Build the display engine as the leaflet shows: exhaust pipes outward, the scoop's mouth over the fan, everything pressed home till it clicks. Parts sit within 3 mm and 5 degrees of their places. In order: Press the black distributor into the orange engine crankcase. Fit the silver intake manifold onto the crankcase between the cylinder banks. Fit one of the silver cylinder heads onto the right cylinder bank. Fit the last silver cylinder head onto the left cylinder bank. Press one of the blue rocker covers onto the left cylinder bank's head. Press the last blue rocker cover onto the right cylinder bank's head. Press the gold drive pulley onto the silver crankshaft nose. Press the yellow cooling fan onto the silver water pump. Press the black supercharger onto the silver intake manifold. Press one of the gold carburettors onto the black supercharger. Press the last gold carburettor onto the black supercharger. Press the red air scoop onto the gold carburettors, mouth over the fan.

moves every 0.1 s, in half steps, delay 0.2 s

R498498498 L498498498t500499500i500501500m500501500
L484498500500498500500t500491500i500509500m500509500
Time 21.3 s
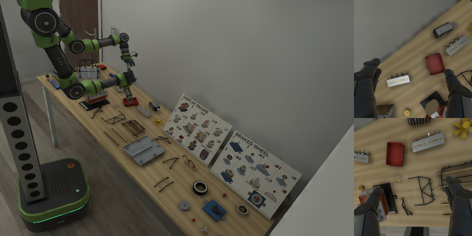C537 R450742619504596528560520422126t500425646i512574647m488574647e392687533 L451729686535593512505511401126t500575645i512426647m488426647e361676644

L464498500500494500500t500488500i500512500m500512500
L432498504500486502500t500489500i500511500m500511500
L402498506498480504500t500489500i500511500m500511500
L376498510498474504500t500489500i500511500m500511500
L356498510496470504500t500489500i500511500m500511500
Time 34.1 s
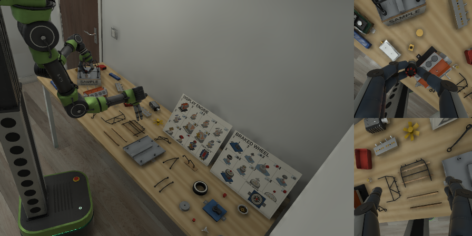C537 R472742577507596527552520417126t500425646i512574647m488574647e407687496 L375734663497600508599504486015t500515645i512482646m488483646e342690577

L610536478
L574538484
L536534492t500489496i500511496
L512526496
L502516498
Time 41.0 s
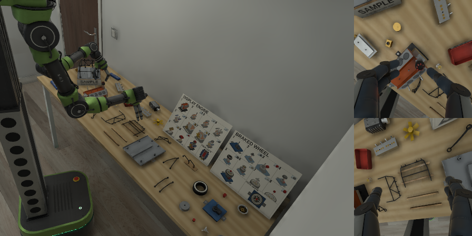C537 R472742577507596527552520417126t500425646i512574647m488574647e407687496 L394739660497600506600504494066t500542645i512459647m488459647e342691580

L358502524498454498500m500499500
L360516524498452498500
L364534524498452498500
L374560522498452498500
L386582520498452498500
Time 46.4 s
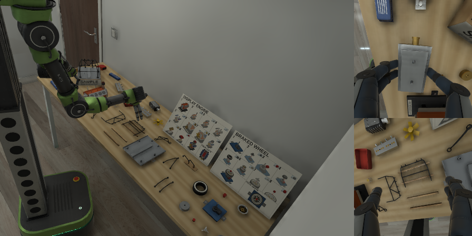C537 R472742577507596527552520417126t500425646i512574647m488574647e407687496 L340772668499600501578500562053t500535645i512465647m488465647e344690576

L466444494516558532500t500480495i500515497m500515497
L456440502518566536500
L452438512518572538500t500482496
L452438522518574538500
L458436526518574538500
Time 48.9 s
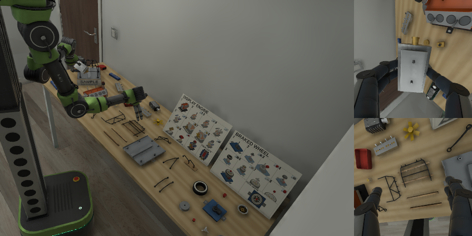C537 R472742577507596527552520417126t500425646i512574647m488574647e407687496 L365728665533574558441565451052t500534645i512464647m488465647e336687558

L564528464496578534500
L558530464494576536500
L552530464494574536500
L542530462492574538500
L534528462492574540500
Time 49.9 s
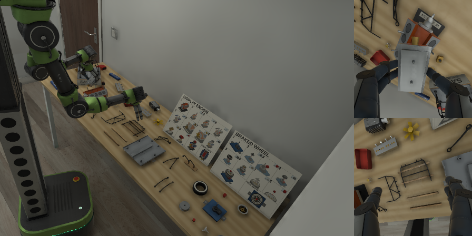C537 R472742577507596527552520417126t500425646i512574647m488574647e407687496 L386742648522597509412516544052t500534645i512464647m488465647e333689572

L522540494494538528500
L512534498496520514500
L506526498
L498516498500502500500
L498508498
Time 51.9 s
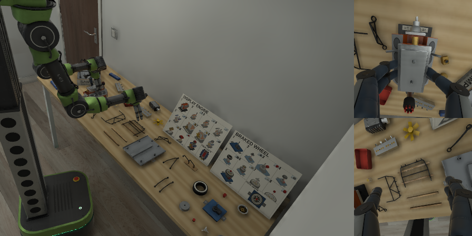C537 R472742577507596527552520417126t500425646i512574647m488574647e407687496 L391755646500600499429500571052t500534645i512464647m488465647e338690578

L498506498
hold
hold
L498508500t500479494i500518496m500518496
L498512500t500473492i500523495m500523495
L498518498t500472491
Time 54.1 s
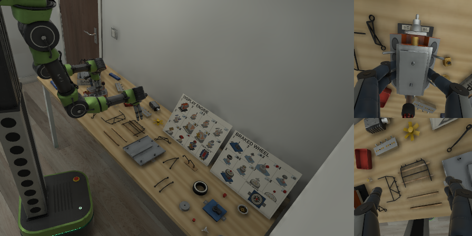C537 R472742577507596527552520417126t500425646i512574647m488574647e407687496 L390758646500600499429501571047t500531644i512467646m488467646e338690578

L500494498t500493499i500506499m500506499
L500498498t500501500i500499500m500499500
Lt500502500i500498500m500498500
Lt500503500i500497500m500497500
Lt500503500i500496500m500496500
Lt500508500i500492500m500492500
Lt500508500i500495500m500494500
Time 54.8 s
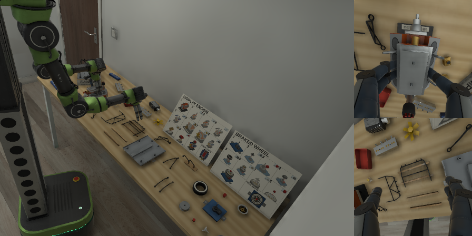C537 R472742577507596527552520417126t500425646i512574647m488574647e407687496 L391757646500600500429500571054t500535645i512464646m488464646e338690578

Lt500505501m500497500
hold
L498498498
L498492498
L498484500
L498468502500502500500
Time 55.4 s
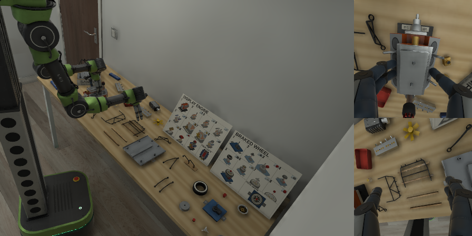C537 R472742577507596527552520417126t500425646i512574647m488574647e407687496 L391757646500600500429500571067t500543645i512459646m488459646e338690578

L500448506500502498500t500504500i500496500m500496500
L506414518500506494500t500512500i500487500m500488500
L512384532500510492500t500520500i500479500m500480500
L518366546502516490500t500524500i500479501m500479501
L520364558504518488500t500522500i500478500m500478500
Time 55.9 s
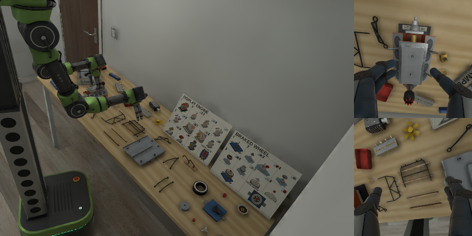C537 R472742577507596527552520417126t500425646i512574647m488574647e407687496 L391746648502600499431502572081t500549646i512452647m488452647e338690579

L526374574504518486500
L530390590506518486500
L538434608506520486500
L542482618508520488500
L538544610510518488500
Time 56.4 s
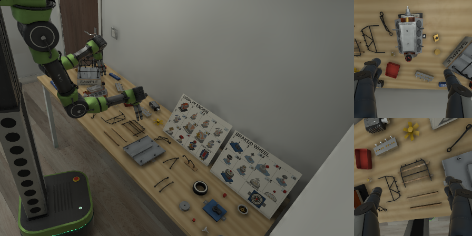C537 R472742577507596527552520417126t500425646i512574647m488574647e407687496 L397719664511599501442506581126t500575646i512426647m488426647e348690589

L532588594512518486500
L524622574512516486500
L520634558514516486500
L516636546514514488500
L514628538514512490500
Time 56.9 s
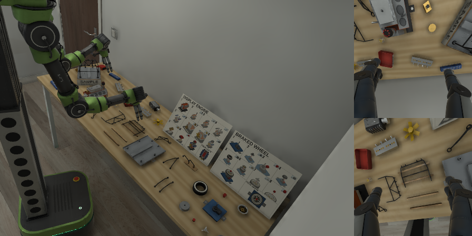C537 R472742577507596527552520417126t500425646i512574647m488574647e407687496 L405733686521598505454505589126t500575646i512426647m488426647e353689597

L512610530512508492500
L508588522510506494500
L504558512
L502534504504502496500
hold
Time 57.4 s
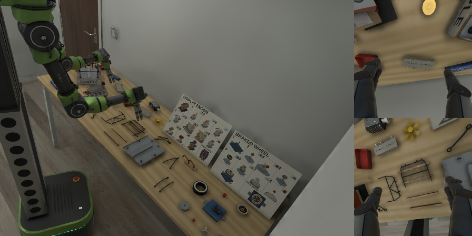C537 R472742577507596527552520417126t500425646i512574647m488574647e407687496 L408757695527596511461501592126t500575646i512426647m488426647e354688601

hold
hold
L498500498
hold
B501500500
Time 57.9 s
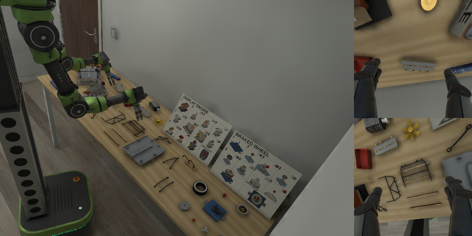C537 R472742577507596527552520417126t500425646i512574647m488574647e407687496 L409760695529595512462500592126t500575646i512426647m488426647e354688601

B508503500
B521508500
B533513500
B538515500
B536514500
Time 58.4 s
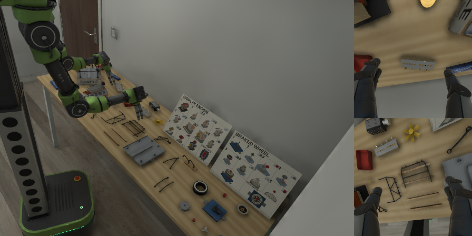C537 R474741578507596528552520417126t500425646i512574647m488574647e410687499 L410759697529595512462500592126t500575646i512426647m488426647e357688604

B526510500
B512504500
hold
hold
hold
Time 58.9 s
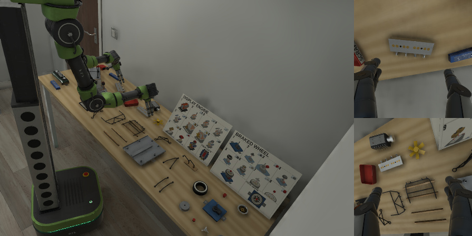C537 R488743593506596527552520417126t500425646i512574647m488574647e421687510 L425762711528595511462500592126t500575646i512426647m488426647e369688615

hold
hold
L508506506
hold
hold
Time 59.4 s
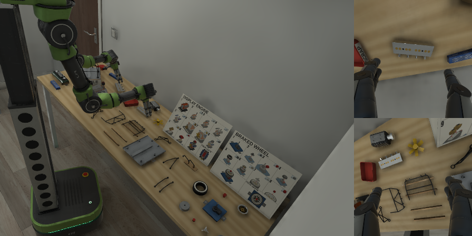C537 R486742590507596527552520417126t500425646i512574647m488574647e421687510 L422760709529595512462500592126t500575646i512426647m488426647e369688615

hold
hold
hold
hold
R502500500 L500516496
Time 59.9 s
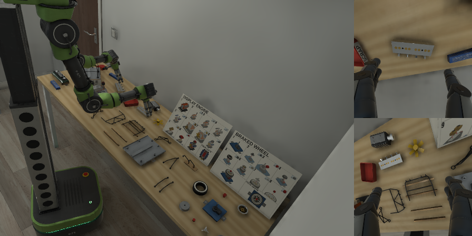C537 R486742590507596527552520417126t500425646i512574647m488574647e421687510 L422760709529595512462500592126t500575646i512426647m488426647e368688614

L498532492
L496548488
L496550490
L496542494
L498528496
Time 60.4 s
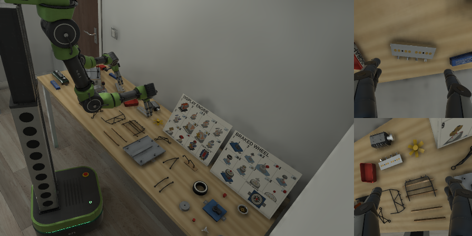C537 R486742590507596527552520417126t500425646i512574647m488574647e421687510 L423765708529595512462500592126t500575646i512426647m488426647e369688615

L500514500
L500508498
hold
hold
hold
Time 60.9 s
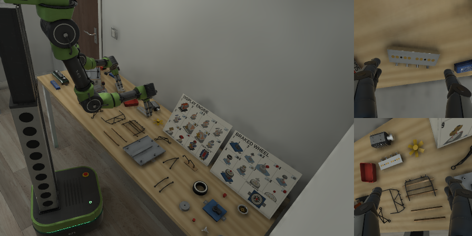C537 R486742590507596527552520417126t500425646i512574647m488574647e421687510 L423772708529595512462500592126t500575646i512426647m488426647e370688617

hold
Lt500505498i500496498m500495498
Lt500514492i500486492m500486492
Lt500522485i500477486m500477486
Lt500522483i500476484m500476484
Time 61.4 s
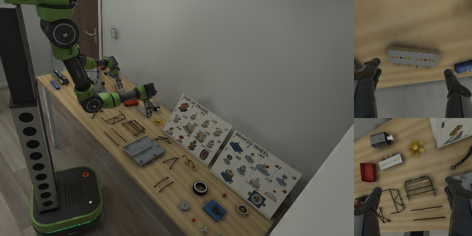C537 R486742590507596527552520417126t500425646i512574647m488574647e421687510 L423772708529595512462500592126t500578645i512424646m488424646e370688617

Lt500516488
hold
Li500497497
hold
Lt500495503i500504502m500504502
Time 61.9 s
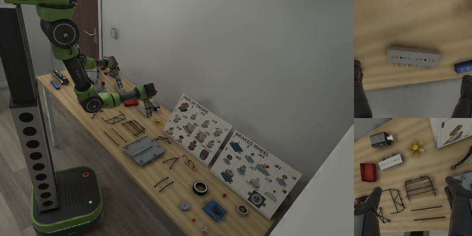C537 R486742590507596527552520417126t500425646i512574647m488574647e421687510 L423772708529595512462500592126t500603627i512399630m488399630e370688617

L500506500500502500500t500487509i500513508m500513508
L500516500i500513508
L500526502t500490507i500512508m500512508
L500532502t500491506i500510507m500510507
L500536502t500493505i500505504m500506504
L500536500t500496502i500502501m500502501
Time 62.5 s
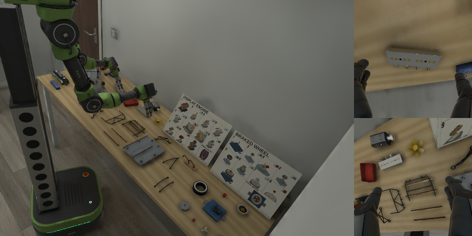C537 R486742590507596527552520417126t500425646i512574647m488574647e421687510 L423775708529595511463500593126t500590636i512412638m488412638e371687619

L500532498t500491504i500506503m500506503
L500524498t500496502i500504502m500504502
L498518496t500496502
L498510498t500502500i500501501m500501501
L498504498t500499501i500503501m500502501
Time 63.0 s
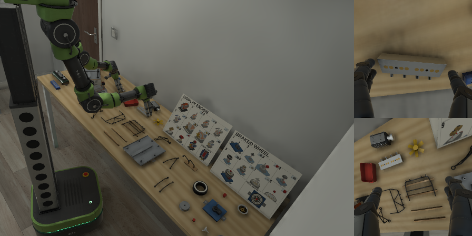C537 R486742590507596527552520417126t500425646i512574647m488574647e421687510 L423783708529595511463500593126t500580642i512419642m488419642e374685623

Lt500491504i500508504m500508504
Lt500500501i500500501m500500501
Lt500498501i500500501m500501501
Lt500495501i500496498m500503502
Lm500506502
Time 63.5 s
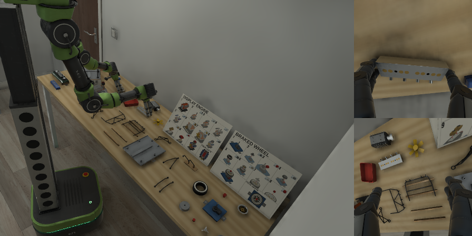C537 R486742590507596527552520417126t500425646i512574647m488574647e421687510 L423784708529595511463500593126t500576645i512423645m488424645e374685623

Lm500506502
Lt500496502i500504502m500503501
Lt500489504i500510504m500508503
Lt500481505i500515506m500514505
Lt500480505i500514505m500517505
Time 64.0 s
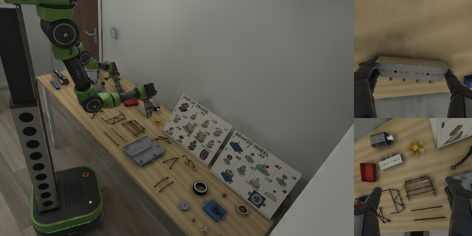C537 R486742590507596527552520417126t500425646i512574647m488574647e421687510 L423784708529595511463500593126t500572646i512423645m488425646e374685623

hold
L500494498m500517505
L500486498
L500476498
L500464498
L498458498
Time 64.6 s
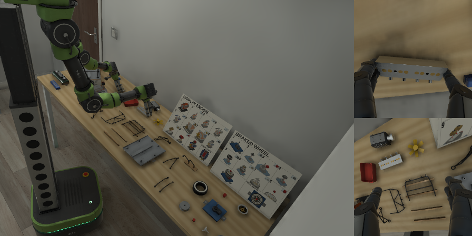C537 R486742590507596527552520417126t500425646i512574647m488574647e421687510 L423782708529595511463500593126t500571646i512424645m488425646e374685622

L498456498
L498462498
L500470498
L500482498
hold
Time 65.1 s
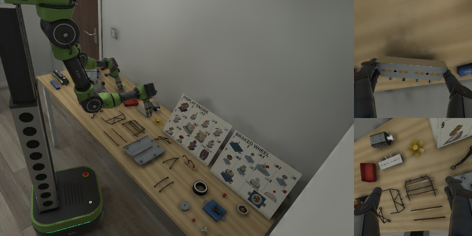C537 R486742590507596527552520417126t500425646i512574647m488574647e421687510 L423775708529595511463500593126t500571646i512424645m488425646e371687618

hold
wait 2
L498482492500502502500t500486504i500510504m500513505
L496464484502506504500t500498500i500501500m500504501
L494436466502516510500t500491502i500506502m500510503
L490412446504526516500t500483504i500512504m500516505
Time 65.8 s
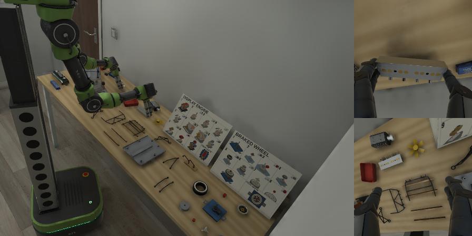C537 R486742590507596527552520417126t500425646i512574647m488574647e421687510 L423772708528595511463500593126t500571646i512423645m488425646e370687617

L488390428506538524500t500479505i500514505m500518505
L486382414506546530500t500479505i500514505
L484384398506552534500
L482394386506554534500t500481504i500513504m500516505
L478418372506556536500t500480504m500517505
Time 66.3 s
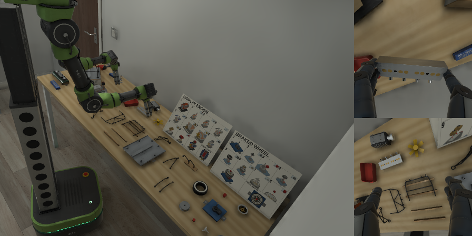C537 R486742590507596527552520417126t500425646i512574647m488574647e421687510 L421755697517598510483493598126t500571646i512424645m488425646e363690605

L474442360506558536500
L472470352506558538500
L470492346506556538500t500483504i500512505m500516505
L470512346506554536500t500485504i500511504m500514504
L470528348506554534500t500486504i500510504
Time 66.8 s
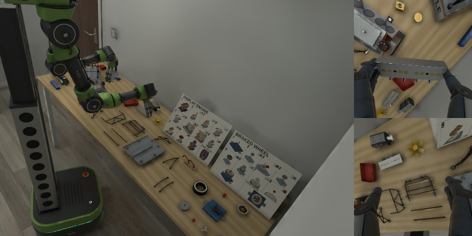C537 R486742590507596527552520417126t500425646i512574647m488574647e421687510 L415738666493599514532489594126t500570646i512424645m488425646e344689587

L468546356504550532500t500482504i500514505m500517505
L466558372504546530500t500480505m500518506
L466560414502534522500i500514505
L468554456502522514500
L476540488
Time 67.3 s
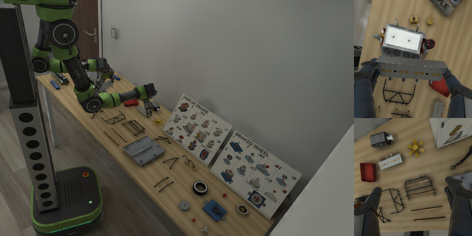C537 R486742590507596527552520417126t500425646i512574647m488574647e421687510 L409744638477594524564496577126t500570646i512424645m488425646e328686588

L482528500
L490514504
L492508502498500500500
hold
L498500500
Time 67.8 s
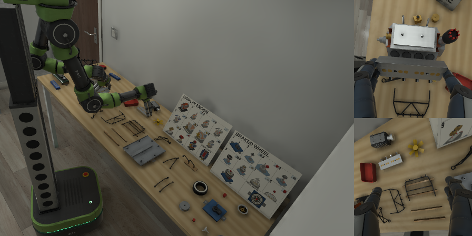C537 R486742590507596527552520417126t500425646i512574647m488574647e421687510 L404753634473592527571500570126t500570646i512424645m488425646e323684590

hold
hold
hold
L498500500502500500500
L496502502
L496504504
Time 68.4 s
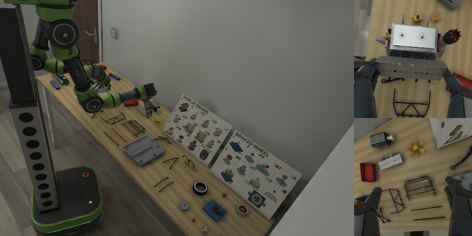C537 R486742590507596527552520417126t500425646i512574647m488574647e421687510 L404753634473593527571500570126t500570646i512424645m488425646e323684590

L496504504
L496504502
L496504502
L492508504
L490510506
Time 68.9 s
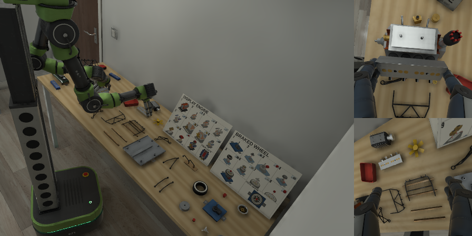C537 R486742590507596527552520417126t500425646i512574647m488574647e421687510 L404754635473592527571500570126t500570646i512424645m488425646e323684589

L490514508
L490514508
L490514508
L488514508
L490514508
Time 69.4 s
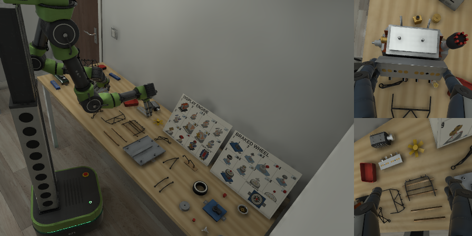C537 R486742590507596527552520417126t500425646i512574647m488574647e421687510 L402757637473592527571500570126t500570646i512424645m488425646e323684587

L490514508
hold
L494504502
L494504502502500500500
hold
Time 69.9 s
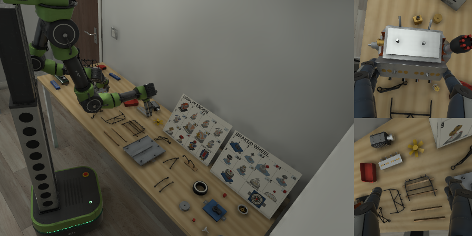C537 R486742590507596527552520417126t500425646i512574647m488574647e421687510 L401759638473592527571500570126t500570646i512423645m488425646e324684586

hold
R506498484500504496500 L496502500t500485504i500511504m500514504
R516498466500508490500 L498498498t500495502i500504502m500505502
R532498440500512482500 Lt500501500i500499500m500499500
R544498422500518476500 L500498498t500502500i500498499m500498499
